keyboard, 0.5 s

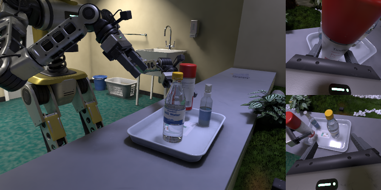R -6 100 603, 71 69 -13, -18 0 -98, 108. L 174 215 749, 35 43 -83, -92 0 -39, 65. Camera 321, 1 28 96, 100 -3 0

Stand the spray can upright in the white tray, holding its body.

L> a17 f38 s13 e1 x10
